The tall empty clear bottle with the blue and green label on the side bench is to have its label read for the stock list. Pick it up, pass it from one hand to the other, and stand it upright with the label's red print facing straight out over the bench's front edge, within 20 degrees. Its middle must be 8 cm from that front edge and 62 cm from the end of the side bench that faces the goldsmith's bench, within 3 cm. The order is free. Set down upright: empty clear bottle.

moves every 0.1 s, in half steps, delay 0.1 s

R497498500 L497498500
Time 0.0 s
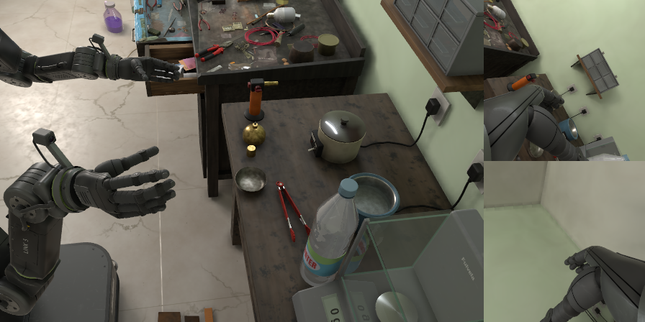C548 R472613345591484539529457415080t513490603i518589604m503590605r489590602l476588586e398701344 L454670470573487433432476431081t513510603i518411604m503411605r489410602l476412586e343700510

R497502500 L497502500
R497508500e500510500 L497508500e500510500
R497520500e500522500 L498520499e501522498
R498532499e503534500 L498532499e503534500
R498544499e500544500 L498544499e502546501
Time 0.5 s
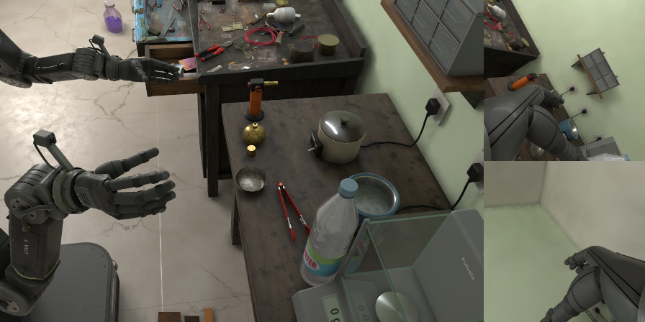C548 R472614346591484539529457415080t513490603i518589604m503590605r489590602l476588586e398702344 L454672470573487433432476431081t513510603i518411604m503411605r489410602l476412586e342701510

R498554499e496554502 L497556500e498552499
R497566500e488562505 L497566500e494558495
R497564500e492562503 L497564500e495558496
R497562500e495560503 L497562500e498558496
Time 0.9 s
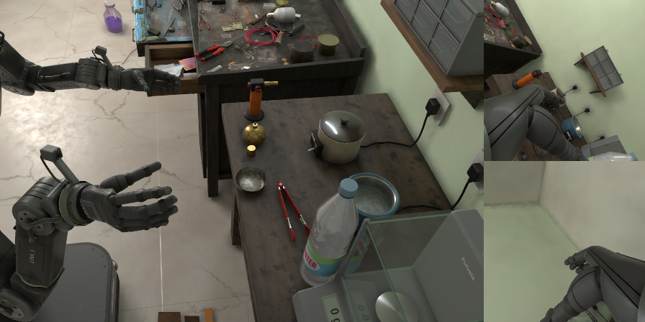C548 R472623345591484539529457415080t513490603i518589604m503590605r489590602l476588586e397710345 L454680470573487433432476431081t513510603i518411604m503411605r489410602l476412586e342709509

R497556500e499558502 L498556499e501558498
R497554500e503556500 L500552500e503556500
R497554500e503556500 L500552500e502556501
R497554500e500556500 L497554500e502556501
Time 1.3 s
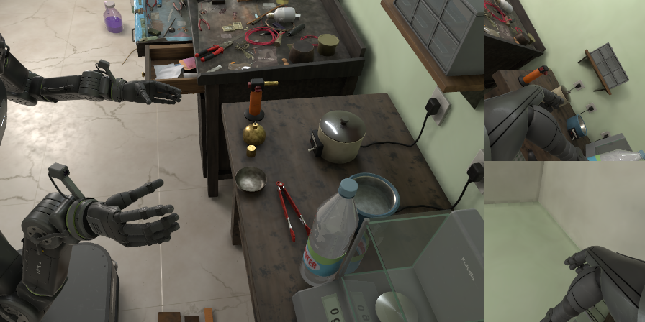C548 R472634345591484539529457415080t513490603i518589604m503590605r489590602l476588586e396722345 L454691470573487433432476431081t513510603i518411604m503411605r489410602l476412586e342720509

R497554500e503556500 L497554500e502556501
R498554499e500556500 L497556500e500556500
R498552499e503554500 L497554500e502556501
R498554499e500556500 L498556499e500556500
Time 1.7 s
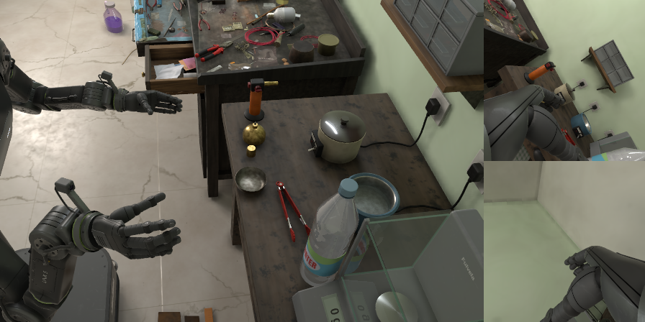C548 R472643345591484539529457415080t513490603i518589604m503590605r489590602l476588586e396731345 L454700470573487433432476431081t513510603i518411604m503411605r489410602l476412586e342729509

R497552500e502554501 L498552499e502556501
R497554500e500556500 L498554499e502554501
R497554500e500556500 L497554500e502556501
R497554500e500556500 L497554500e502556501
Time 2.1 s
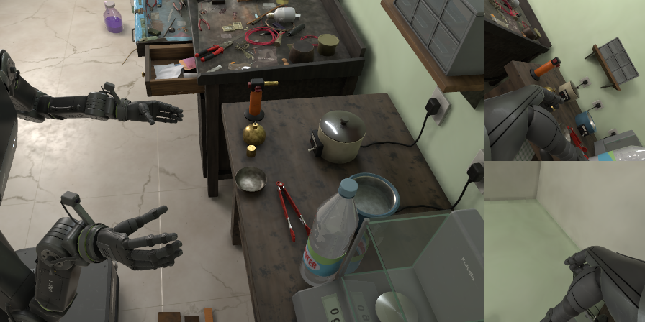C548 R472652345591484539529457415080t513490603i518589604m503590605r489590602l476588586e396740345 L454709470573487433432476431081t513510603i518411604m503411605r489410602l476412586e342738509

R497554500e503556500 L499552502e502556501
R497556500e500556500 L499556502e500556500
R498556499e500556500 L498556499e500556500
R498554499e500556500 L498554499e500556500
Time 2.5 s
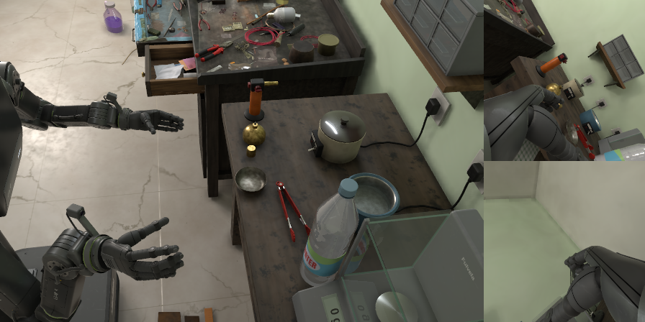C548 R472660346591484539529457415080t513490603i518589604m503590605r489590602l476588586e396747345 L454717470573487433432476431081t513510603i518411604m503411605r489410602l476412586e342745509

R498552499e503554500 L498552499e503556500
R497550500e506552500 L497550500e503554503
R497544500e511550496 L497544500e506554505
R497534500e511540496 L497534500e508544507
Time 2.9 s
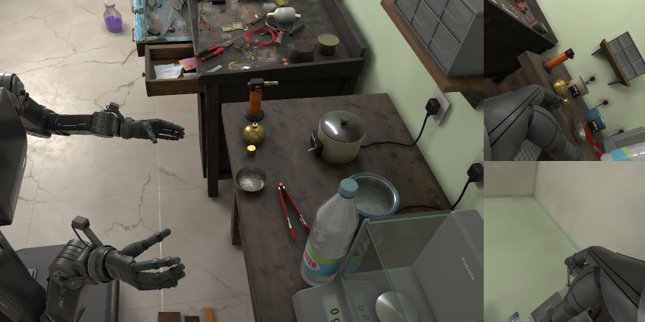C548 R472670345591484539529457415080t513490603i518589604m503590605r489590602l476588586e397758345 L454727470573487433432476431081t513510603i518411604m503411605r489410602l476412586e342756509

Re508526497 L500520500e505528504
L500510500e503514503
hold
R497502500
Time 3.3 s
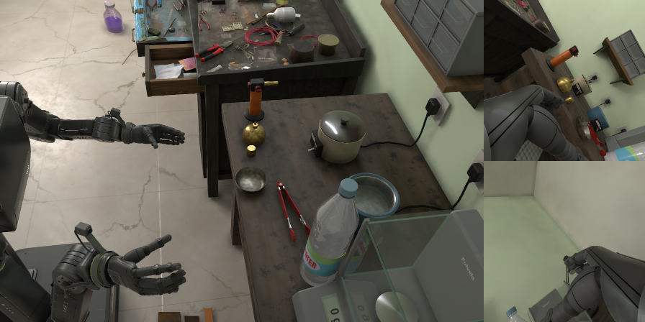C548 R472673345591484539529457415080t513490603i518589604m503590605r489590602l476588586e398761344 L454730470573487433432476431081t513510603i518411604m503411605r489410602l476412586e343760510

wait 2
Rt500499500i500501500
Rt500494498i500507497m500504498r500502499
Rt499487493i500513493m500511494r500508496l500504497
Rt500483489i500518488m500516490r500511493l499508494
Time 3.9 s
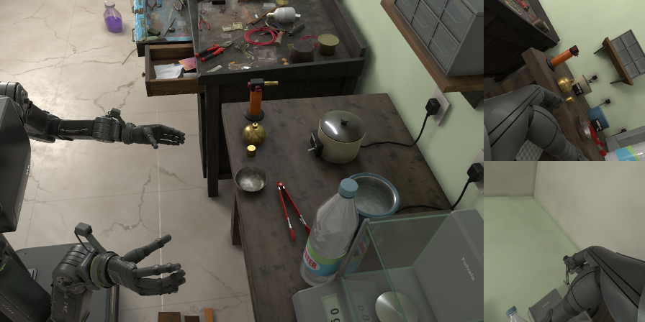C548 R472673345591484539529457415080t512488603i518590604m503590605r489590602l476588586e398761344 L454730470573487433432476431081t513510603i518411604m503411605r489410602l476412586e343760510

Rt499486489i500515488m500516488r500517488l498514488
Rt499491492i500511491l498515486
Ri500506494m500506495r500509493
Rt500498498i500502497
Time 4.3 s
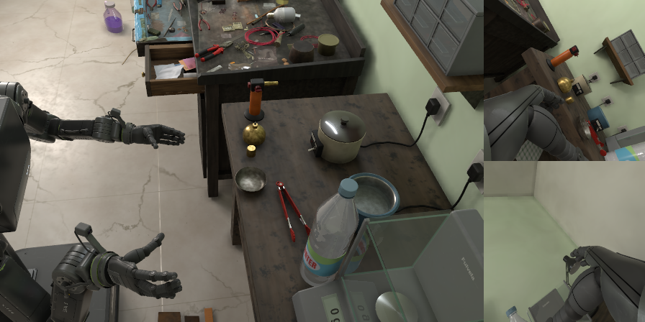C548 R472673345591484539529457415080t511470590i518609592m503609592r489608590l475602574e398761344 L454730470573487433432476431081t513510603i518411604m503411605r489410602l476412586e343760510

Rt501499499r500502498l499502497
Rt502500499 Lt500501500i500499500
Lt500506498i500493497m500496498r500498499
Lt499513493i500486492m500490494r500493496l500496497
Lt500517488i500482487m500484490r500489493l499492495
